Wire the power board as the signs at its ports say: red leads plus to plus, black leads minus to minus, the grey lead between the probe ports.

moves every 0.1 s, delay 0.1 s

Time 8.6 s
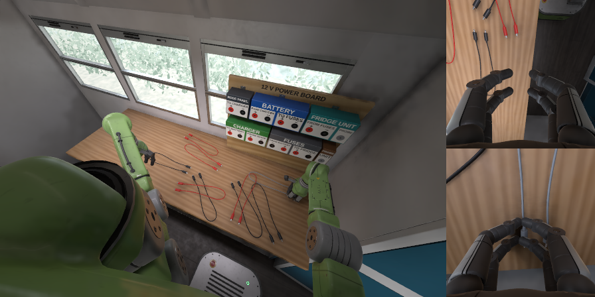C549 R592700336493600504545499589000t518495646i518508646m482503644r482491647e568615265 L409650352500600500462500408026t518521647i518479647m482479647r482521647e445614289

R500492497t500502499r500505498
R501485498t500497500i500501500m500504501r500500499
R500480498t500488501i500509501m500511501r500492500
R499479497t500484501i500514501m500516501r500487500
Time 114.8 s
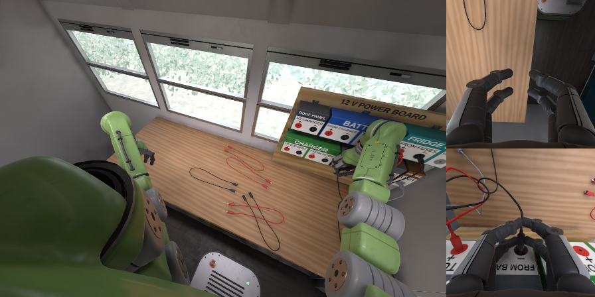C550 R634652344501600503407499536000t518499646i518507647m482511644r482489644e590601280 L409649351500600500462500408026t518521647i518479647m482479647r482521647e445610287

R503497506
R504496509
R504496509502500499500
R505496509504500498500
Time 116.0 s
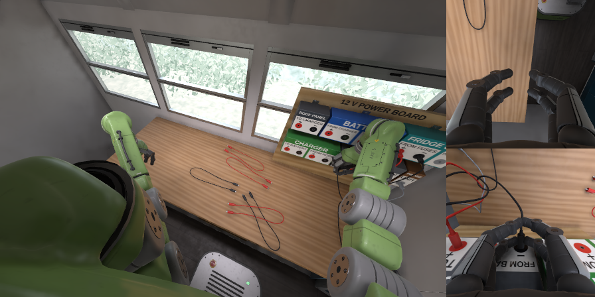C550 R635651346501600503407500536000t518499646i518507647m482511644r482489644e590600280 L409649352500600500462500408026t518521647i518479647m482479647r482521647e445610287

hold
hold
hold
R499497497t500539466i500448448m500452459r500547459
Rt500528478i500457465m500461473r500538473
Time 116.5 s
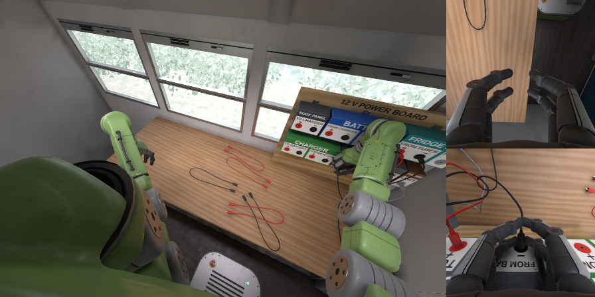C550 R634651345501600504407500536000t518499646i518507647m482511644r482489644e590600280 L409649351500600500462500408026t518521647i518479647m482479647r482521647e445610287

R499496497t500503494i500486490m500486493r500514493
R499495496t500483500i500511499m500507502r500493502
R497491492t500481501i500516500m500510502r500490502
R494487486500498500500t500483502m500510502r500489502
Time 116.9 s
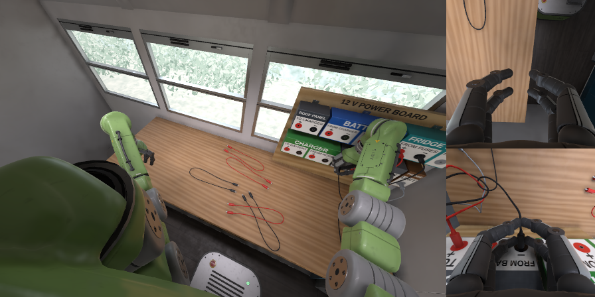C550 R634650344501600504407500536013t518485646i518513645m482516646r482485646e590600279 L409649351500600500462500408026t518521647i518479647m482479647r482521647e445610287

R490486476500491500500t500494501i500508501m500506501r500493501
R486489467500482500500m500502500r500498500
R484494464499472499500
R483498466499466499500m500499500
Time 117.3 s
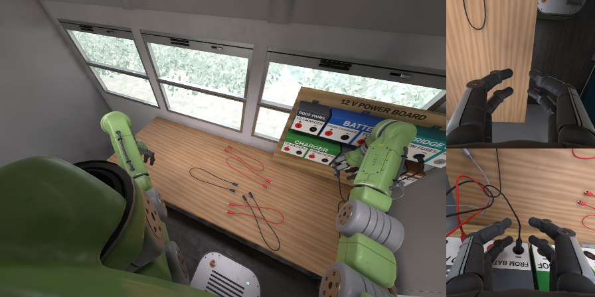C550 R630645335501600505402500519027t518478647i518521646m482522647r482478646e585604270 L409649351500600500462500408026t518521647i518479647m482479647r482521647e445610287

R480502473499463500500
R477506481499462500500
R476510491499462499500
R476511499499462499500
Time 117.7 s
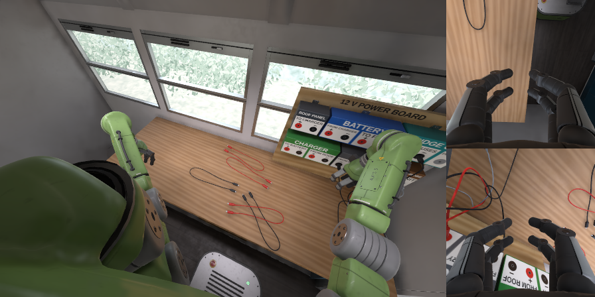C549 R620647326500600505408502461027t518479647i518521646m482521647r482478646e578607262 L409649352500600500462500408026t518521647i518479647m482479647r482521647e445610288

R477511506500463499500
R479510509500463499500
R481510510500463499500
R482509510501463499500
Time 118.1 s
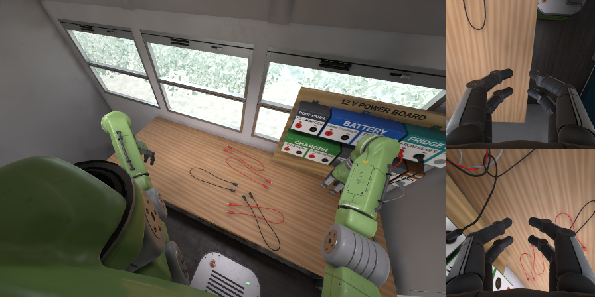C549 R612651329500600504436503423027t518479647i518521646m482521647r482478646e573607262 L409649352500600500462500408026t518521647i518479647m482479647r482521647e445610288

R482510510501463500500
R482509511501463499500
R483509511501463499500
R483509511502463499500
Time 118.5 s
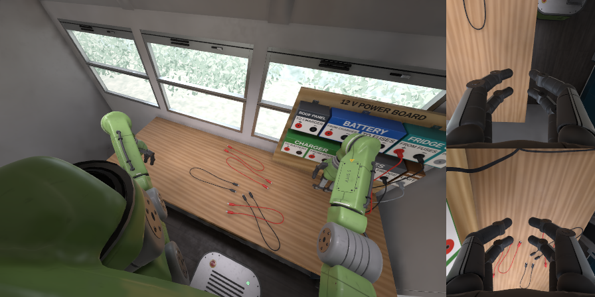C549 R605655334499600505485504401027t518479647i518521646m482521647r482478646e571607264 L409649352500600500462500408026t518521647i518479647m482479647r482521647e445610288

R483509510502463499500e494496504 Le500501501
R483508510502463499500
R483508511502463498500
R483509511502463498500
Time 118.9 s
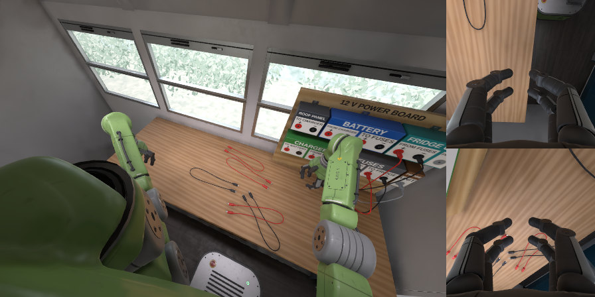C549 R598660338497600505538506408027t518479647i518521646m482521647r482478646e568607265 L409650352500600500462500408026t518521647i518479647m482479647r482521647e445611288

R483509511502463498500
R483509511501463499500
R483509511501464499500
R482509511502464499500
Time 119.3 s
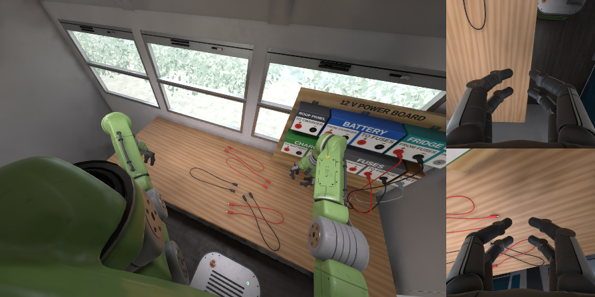C550 R589664344496600505584506445027t518479647i518521646m482521647r482478646e566606268 L409650352500600500462500408026t518521647i518479647m482479647r482521647e445611288

R482511511503463499500
R481510512503463499500
R481511512502463498500
R480513513502463498500
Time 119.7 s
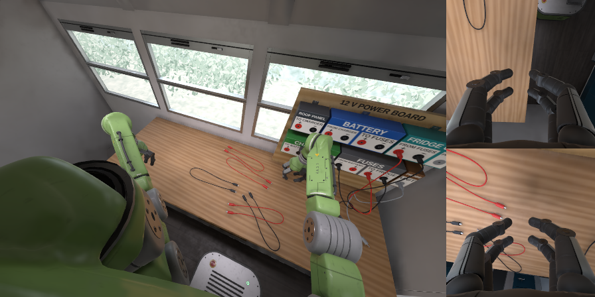C549 R581669350496600506600505496027t518479647i518521646m482521647r482478646e564606272 L409650352500600500462500408026t518521647i518479647m482479647r482521647e445611288

R480516513503463498500e494505511
R479518514503463499500e494506511
R478522514503464499500
R478524515503467499500
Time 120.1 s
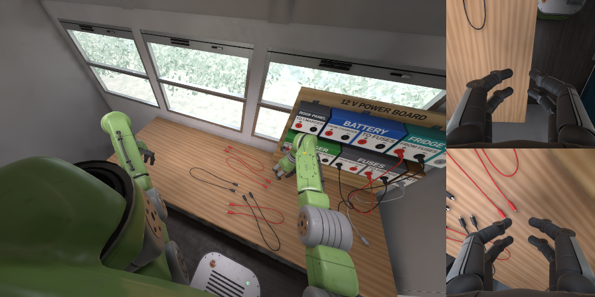C550 R574675355495600506591502542027t518479647i518521646m482521647r482478646e561606277 L409648352500600500462500408026t518521647i518479647m482479647r482521647e445610288

R480526512502477499500
R484524510501489499500
R489518506501496500500
R494511503
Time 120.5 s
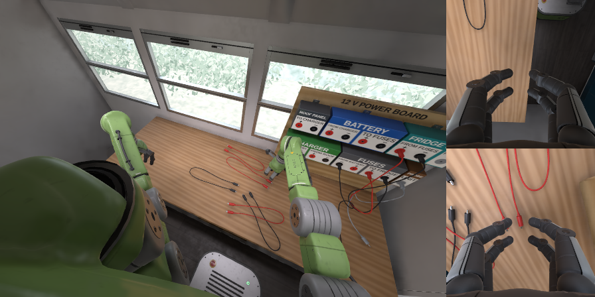C550 R565686361494600506575500566027t518479647i518521646m482521647r482478646e559607282 L409648351500600500462500408026t518521647i518479647m482479647r482521647e445610287

R498505501
hold
R500500498
hold
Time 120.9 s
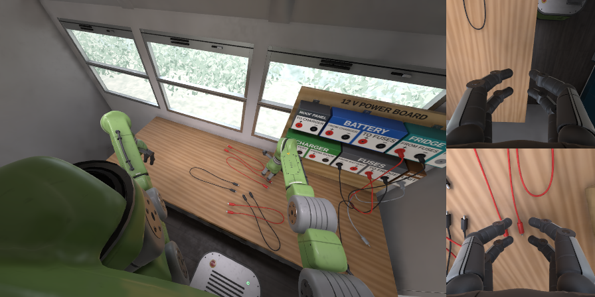C550 R565687362494600507575500566027t518479647i518521646m482521647r482478646e558608282 L409648351500600500462500408026t518521647i518479647m482479647r482521647e445610287

hold
R500499499
R500500499e500494503
R499506500
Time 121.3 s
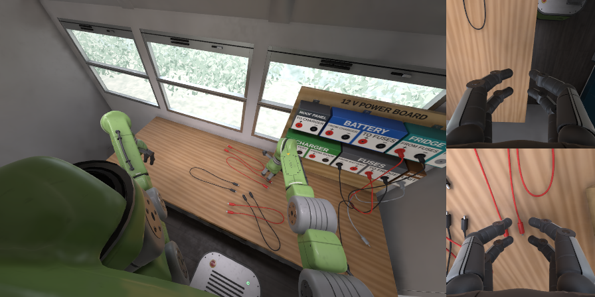C550 R564688361494600507575500566027t518479647i518521646m482521647r482478646e558608283 L409649351500600500462500408026t518521647i518479647m482479647r482521647e445610287

R499512500500499500500
R498515500
R498515501
R499516500501499500500
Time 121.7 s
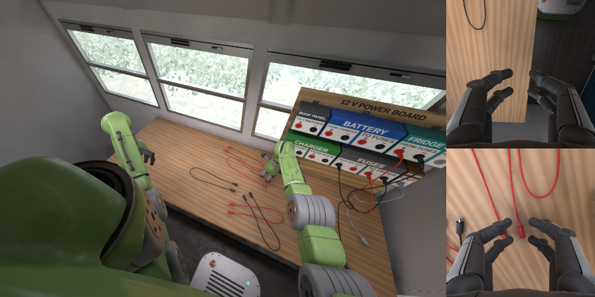C550 R563695362494600506575500567027t518479647i518521646m482521647r482478646e558609285 L409649351500600500462500408026t518521647i518479647m482479647r482521647e445611287

R500515499
R501512498
R501507499t500503500i500498500m500497500r500502500
R500504498t500506500i500496500m500495500r500505500
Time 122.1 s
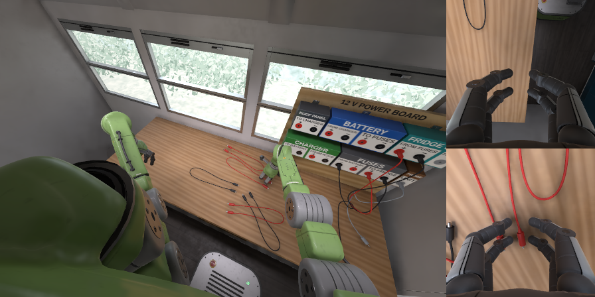C550 R564700362494600507574500567024t518480647i518520646m482520647r482479646e558610286 L409649351500600500462500408026t518521647i518479647m482479647r482521647e445611287

R500502499m500495500
R500501499t500506500i500496500m500495500r500505500
Rt500506500i500496500m500495500r500505500
R501500498t500506500i500496500m500495500r500505500
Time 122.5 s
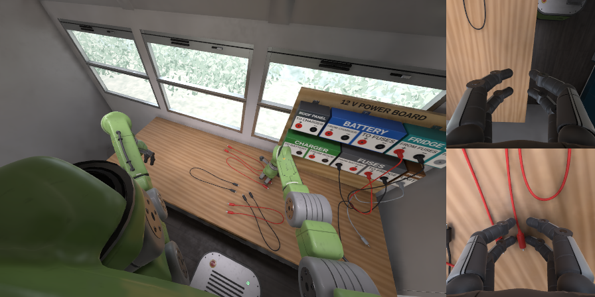C550 R563701362494600507574500567013t518487647i518516646m482515647r482485646e558610286 L409649351500600500462500408026t518521647i518479647m482479647r482521647e445611287

R501501498t500506500i500496500m500494500r500505500
R500502498t500506500i500496501m500499500r500499500
Rt500506500i500496501r500499500
R500503497t500506499i500495500
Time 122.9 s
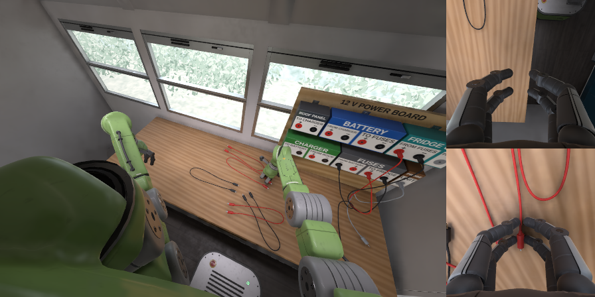C549 R564701363494600507574500567002t518494647i518512647m482513647r482486647e558610287 L409649352500600500462500408026t518521647i518479647m482479647r482521647e445611288

R500504498t500506500i500494500
R500505498499500500500t500505499i500493499
R500506497i500492499
R500507497499500499500t500503498i500493498
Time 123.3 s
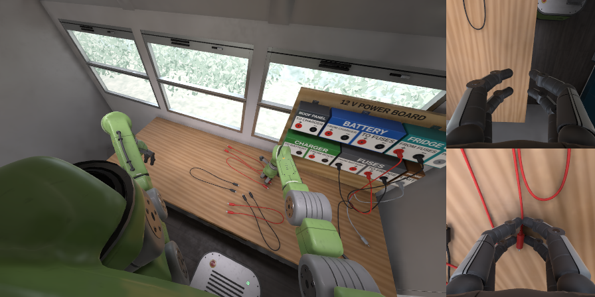C549 R564701363495600506574500567000t518496648i518510649m482513647r482485646e558610288 L409649352500600500462500408026t518521647i518479647m482479647r482521647e446611288

R500507497498500499500t500520489i500473485m500477489r500523490
R500507497t500534476i500455465m500458471r500542472
Rt500542463i500446445m500449453r500552454
Rt501540465i500447447r500550456
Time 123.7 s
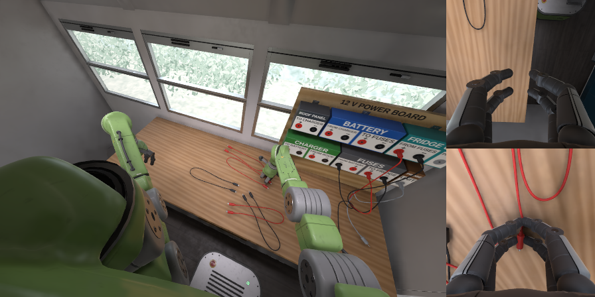C549 R564701363496600504574500567000t518499646i518507647m482510645r482488645e558608290 L409649352500600500462500408026t518521647i518479647m482479647r482521647e446611288

Rm500450455
hold
R500504495
R500498492e499511489
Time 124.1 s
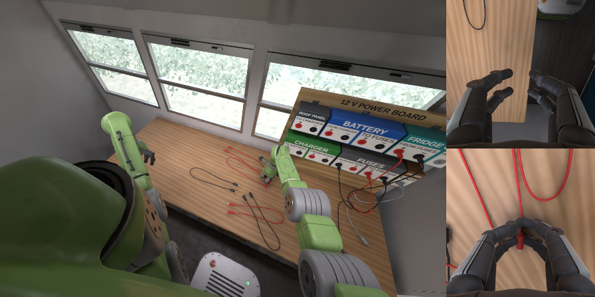C549 R564701363496600505574500567000t518499646i518508647m482510645r482489644e558609289 L409649352500600500462500408026t518521647i518479647m482479647r482521647e446611288

R500490487500502500500e498516480 Le500501501
R501477482500507500500
R501465477500514501500
R501460472499525501500
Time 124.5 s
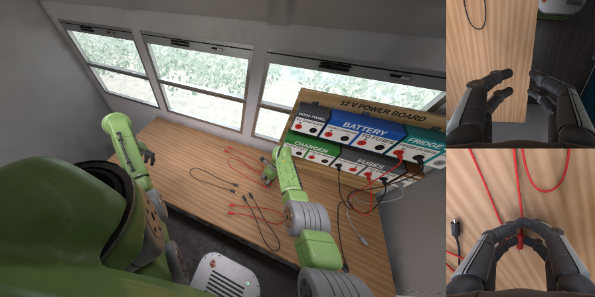C550 R564692355496600505583500556000t518499646i518508647m482510645r482489645e557615278 L409650351500600500462500408026t518521647i518479647m482479647r482521647e445612287

R501458472498533501500
R503461475498537502500
R505466477498537502500
R509471478497537502500
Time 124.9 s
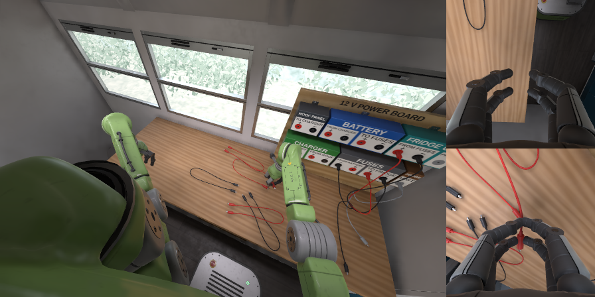C549 R565678346497600505599502514000t518499646i518508647m482510645r482489645e556616266 L409650352500600500462500408026t518521647i518479647m482479647r482521647e445612288

R513473479497537502500
R517476480498537501500
R519480480498538501500
R522484481498538501500
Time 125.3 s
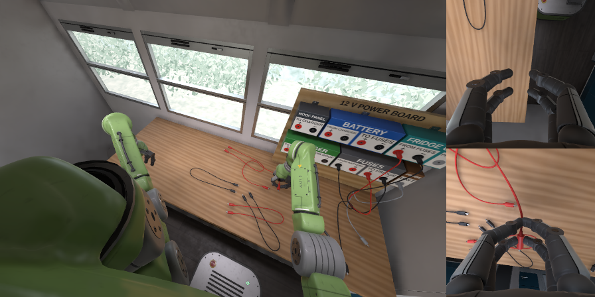C549 R572668337497600505590504456000t518499646i518508647m482510645r482489645e558616260 L409650352500600500462500408026t518521647i518479647m482479647r482521647e445612288

R524487483498537501500
R525490485498537501500
R525491486499537501500
R526492485499536501500
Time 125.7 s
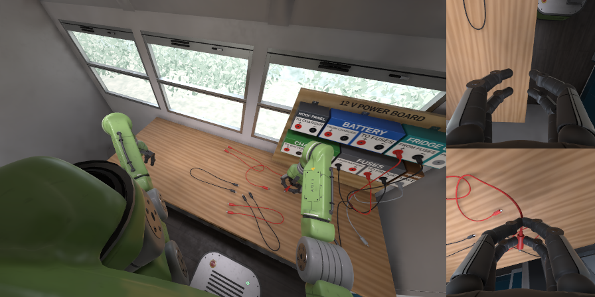C550 R582664331498600504554505416000t518499646i518508647m482510645r482489645e560617257 L409650352500600500462500408026t518521647i518479647m482479647r482521647e445612288

R526492485499536501500
R526492486499537501500
R525493486499537501500
R525493486499536501500
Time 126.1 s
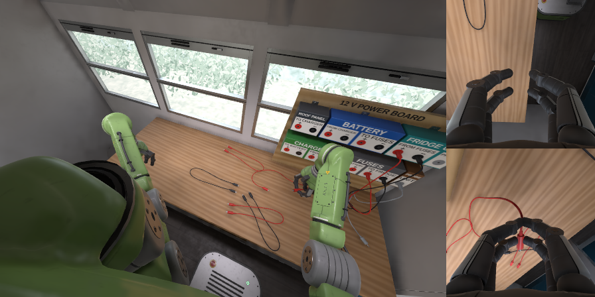C549 R593661326498600504504504400000t518499646i518508647m482510645r482489645e564617255 L409650352500600500462500408026t518521647i518479647m482479647r482521647e445612288

R525492486499536501500
R526492486499536501500
R526492486499537500500
R526492486499536500500
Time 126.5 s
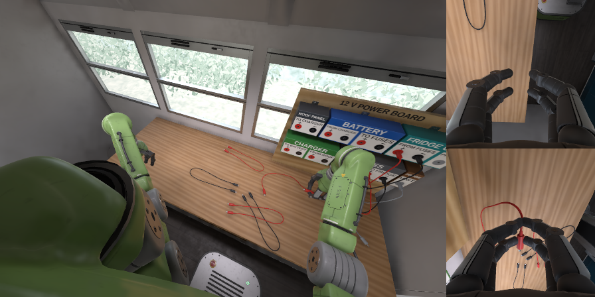C549 R602658321499600504459503409000t518499646i518508647m482510645r482489645e567618254 L409650352500600500462500408026t518521647i518479647m482479647r482521647e445612288

R527492485499536501500
R527492485500536501500
R528491485500537501500
R529491485500537501500
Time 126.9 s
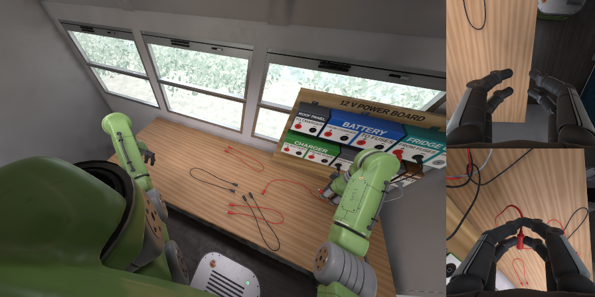C549 R613655315499600504418502442000t518499646i518508647m482510645r482489645e572617253 L409650352500600500462500408026t518521647i518479647m482479647r482521647e445612288

R531491485499537500500
R533491487499536500500
R535492493500536501500
R538493504500536501500
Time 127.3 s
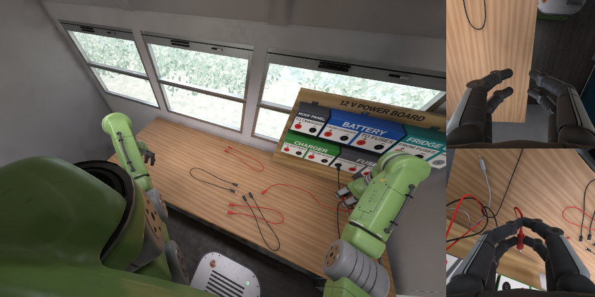C549 R629651311500600503400500498000t518499646i518508647m482510645r482489645e579616255 L409650352500600500462500408026t518521647i518479647m482479647r482521647e445612288

R537496515500534500500
R532499527500530500500
R524501534501523499500
R517501533501512499500
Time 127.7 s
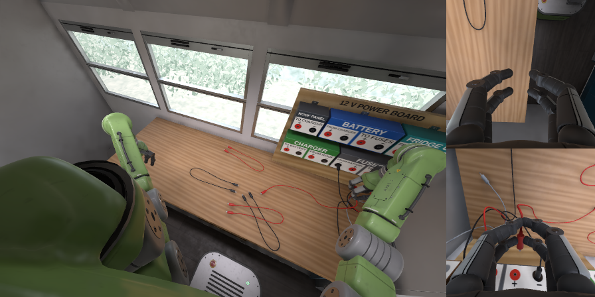C550 R641651322500600502407500536000t518499646i518508647m482510645r482489645e590613266 L409650352500600500462500408026t518521647i518479647m482479647r482521647e445612288

R511501527
R506501518
R503500510
R501500504
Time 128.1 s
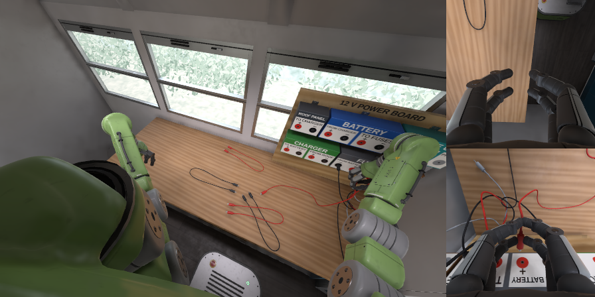C550 R644652329501600502407500537000t518499646i518508647m482510645r482489645e594610272 L409650351500600500462500408026t518521647i518479647m482479647r482521647e445612287

R500500502
hold
R500500501
hold
